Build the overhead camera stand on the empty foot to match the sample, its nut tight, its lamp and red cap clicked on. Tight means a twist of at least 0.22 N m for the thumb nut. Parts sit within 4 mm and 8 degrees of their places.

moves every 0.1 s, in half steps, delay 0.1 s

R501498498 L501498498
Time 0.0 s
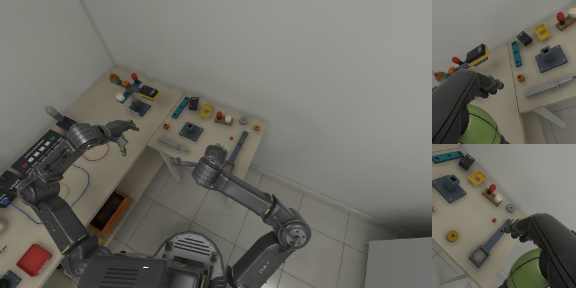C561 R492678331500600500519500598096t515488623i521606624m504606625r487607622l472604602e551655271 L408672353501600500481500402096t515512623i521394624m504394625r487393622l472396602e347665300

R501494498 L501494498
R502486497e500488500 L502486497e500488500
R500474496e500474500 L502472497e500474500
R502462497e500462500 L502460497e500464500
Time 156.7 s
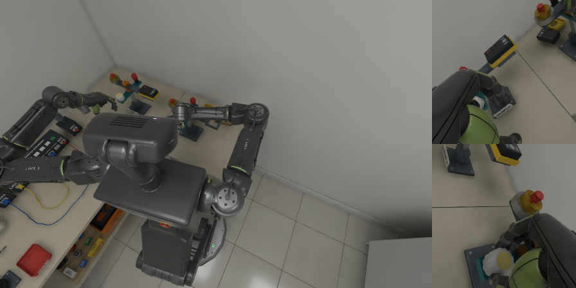C561 R449708399501600499465501594032t514523624i524569625m506569625r490543556l478542551e534649364 L371681395501600501451501413045t515484624i524423625m506423625r490460566l478461559e322648311

Rt506540484
hold
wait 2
R504502497
R504506497
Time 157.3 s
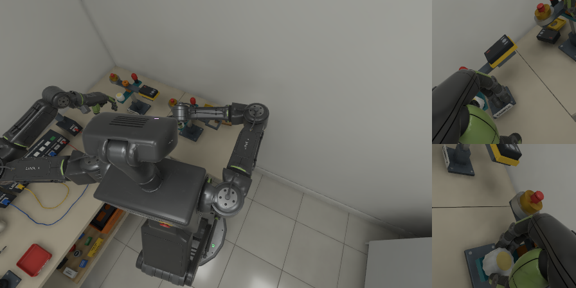C561 R449708399501600499465501594032t515523624i524569625m506569625r490543556l478542551e534649364 L371681395501600501451501413045t515484624i524423625m506423625r490460566l478461559e322648311

R502510497
R502516497
R503520499
R503522499
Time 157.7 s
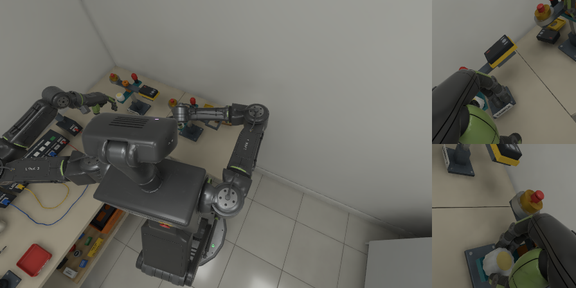C561 R449709399500600500466501594031t515522624i524568625m506569625r490543556l478542551e534650364 L371681395501600501451502413045t515484624i524423625m506423625r490460566l478461559e322648311

R503526499
R503530499
R504534500
R504540500
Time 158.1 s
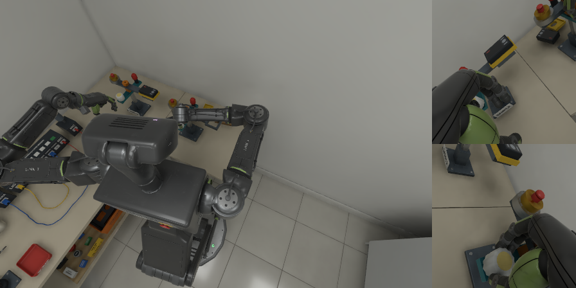C561 R449709399500600500466500594031t515522624i524568625m506569624r490543556l478542551e534651365 L371681395501600501451502413045t515484624i524423625m506423625r490460566l478461559e322648311

R503500502
hold
R502502501
hold
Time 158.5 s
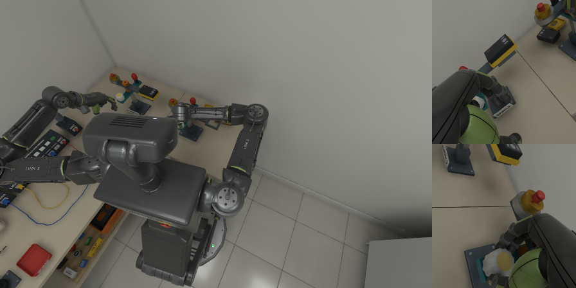C561 R449709399501600499466501594031t515521624i524567625m506568624r490543556l478542551e534651365 L371681396501600501451501413045t515484624i524423625m506423625r490460566l478461559e322648311

hold
hold
hold
R501498498500500500500
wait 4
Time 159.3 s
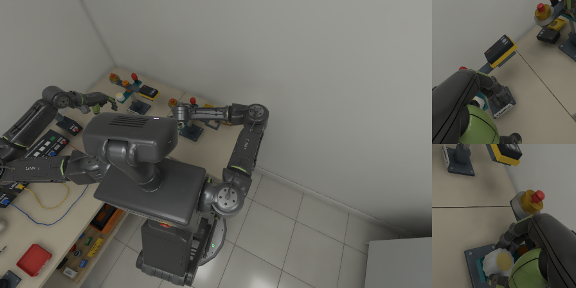C561 R449708399500600499465501594032t515521624i524568625m506568624r490543556l478542551e534651364 L371681395501600501451501413045t515484624i524423625m506423625r490460566l478461559e322648311

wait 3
Rt502530490i498486496m499487495
Rt500509498i499496499m500496499
Rt500499500i500501500m500501500
Rt500497500i500503500m501503500
Rt501495500i500505500m500505500
R502498497t500490500i500513500m500514501r500500503l500498504
Rt500493500i500510500m500510501r500498506l500499503
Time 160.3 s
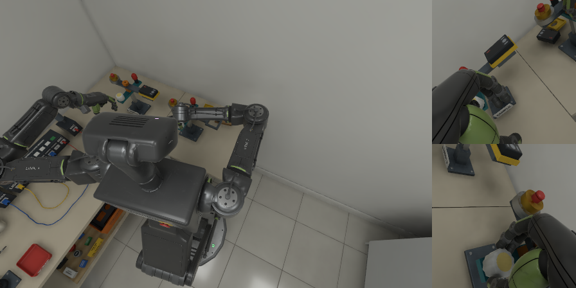C561 R449709399500600499465501594042t515516624i524572625m506573624r490543556l478542551e534651365 L371681395501600501451501413045t515484624i524423625m506423625r490460566l478461559e322648311

Rt500497500r500499504l501498506
Rt500501500r500498505l501499504
Rt500502500r500499504l501499504
R501494498r500498503
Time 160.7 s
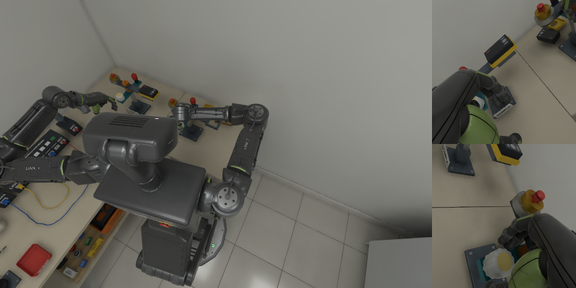C561 R449709399500600499465501594055t515511624i524581625m506581625r490541563l479539557e534651365 L371681395501600501451501413045t515484624i524423625m506423625r490460566l478461559e322648311

R502478497r500500502
R502458497l500500501
R504436497r500500501
R502420497
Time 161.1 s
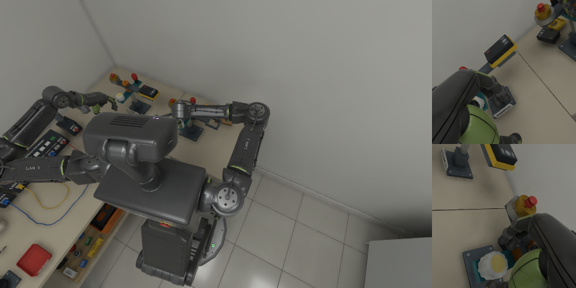C561 R449703399500600499465501594054t515513624i524581625m506581625r490540565l479539559e534648364 L371681395501600501451501413045t515484624i524423625m506423625r490460566l478461559e322648311

R502414497e497448494
R502418497
R502434497
R501454498499500502500
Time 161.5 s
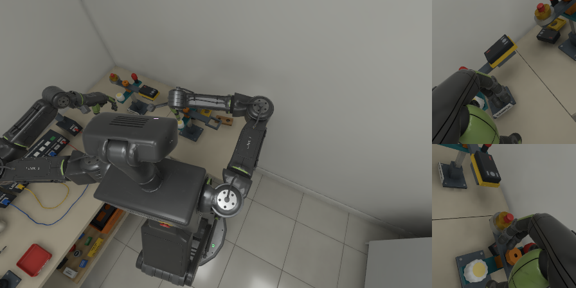C561 R449685399500600499465501594054t515513624i524581625m506581625r490540566l479539560e534638363 L371681395501600501451501413045t515484624i524423625m506423625r490460566l478461559e322648311

R501476498
hold
hold
hold
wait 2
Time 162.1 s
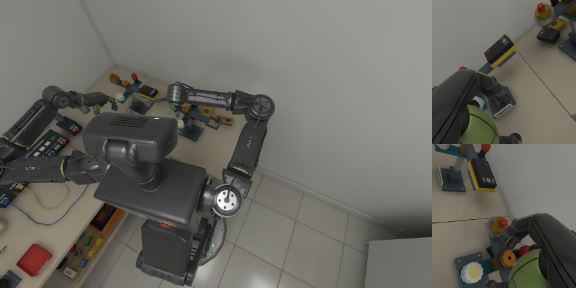C561 R449681399500600499466501594054t515513624i524581625m506581625r490540566l479539560e534636362 L371681395501600501451501413045t515484624i524423625m506423625r490460566l478461559e322648311

R502500497
hold
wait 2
B500500497
B500500488
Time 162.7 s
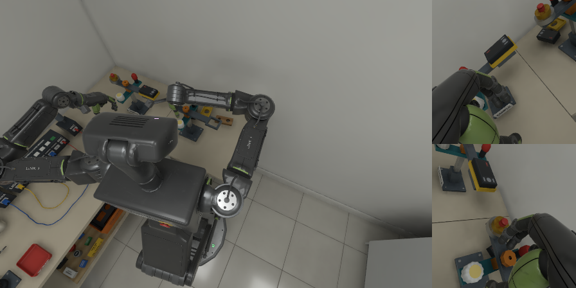C561 R449681399500600499466501594054t515513624i524581625m506581625r490540566l479539560e534636362 L371681395501600501451501413045t515484624i524423625m506423625r490460566l478461559e322648311

B500500475
B501500463
B501500453
B501499443
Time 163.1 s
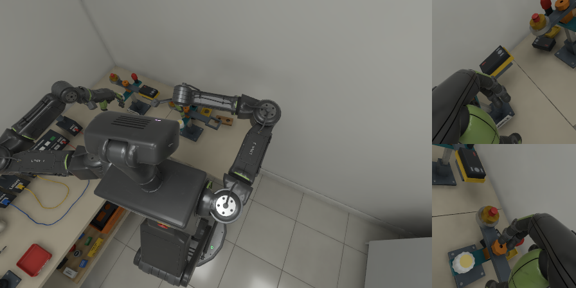C561 R458681399500600499474501596054t515513624i524581625m506581625r490540566l479539560e539636357 L380681402501600501443502418045t515484624i524423625m506423625r490460566l478461559e323648320

B501499435
B501499429
B501500426
B501500423
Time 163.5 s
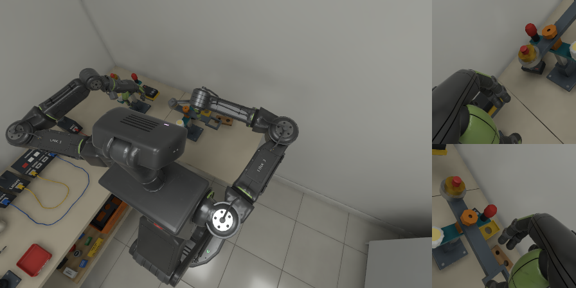C561 R479681396499600499494501600054t515513624i524581625m506581625r490540566l479539560e549636339 L404681414501600501428501431045t515484624i524423625m506423625r490460566l478461559e331648344

B501499423
B500499426
B500499430
B501500435
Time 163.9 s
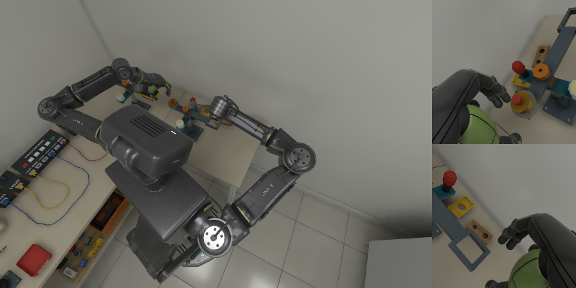C561 R502682387499600499516501599054t515513624i524581625m506581625r490540566l479539560e557636316 L432681422501600500414501449045t515484624i524423625m506423625r490460566l478461559e345648370

B501500443
B501500453
B501499464
B500500475
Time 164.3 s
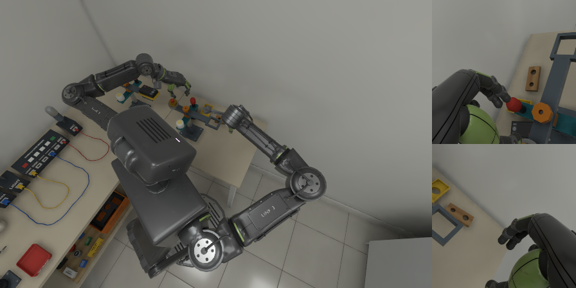C561 R516681378499600499532501595054t515513624i524581625m506581625r490540566l479539560e559636297 L453681424501600500407501463045t515484624i524423625m506423625r490460566l478461559e360648388

B500500487
hold
hold
R501498498
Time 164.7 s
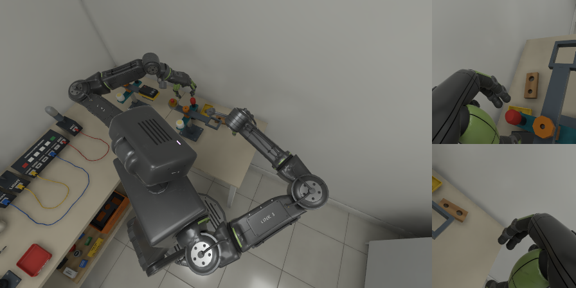C561 R519681375499600499535501594054t515513624i524581625m506581625r490540566l479539560e560636292 L458681424501600500406501467045t515484624i524423625m506423625r490460566l478461559e365648392

hold
hold
R502498492 L501500498t500501500i500498500m500498500
R511496476 L507518508500508500500t500513500i500486500m500486500
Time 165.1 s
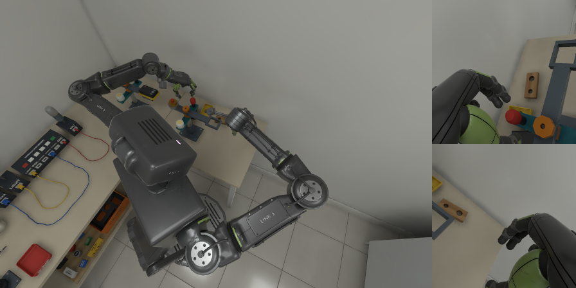C561 R519681375499600499535501594054t515513624i524581625m506581625r490540566l479539560e560636292 L458681424501600500406501466045t515484624i524423625m506423625r490460566l478461559e365648392

R525492455500502500500 L518540521500516500500t500516500i500484500m500484500
R543490432500504500500 L528562536500522500500
R553488417500506500500 L534576546503528499500
R557488411500506500500e529500404 L537584548503530499500
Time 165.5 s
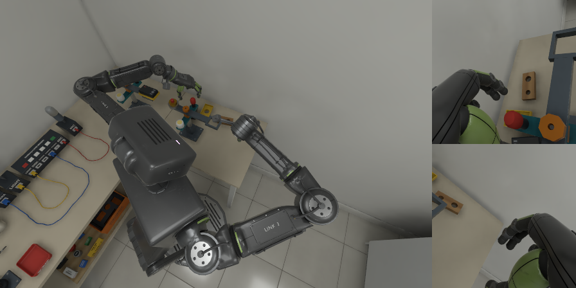C561 R526680365499600500537501593054t515513624i524581625m506581625r490540566l479539560e564636283 L462692430501600500402501479076t515499624i524408625m507408625r490460566l478461559e369649397

R556488408500506500500e523502398 L536586550500530500500m500499500
R555488407e515506396 L534586549500532500500
R554490409498504499500e509506390 L534584549503532499500
R555490410498506499500 L534584549503530499500
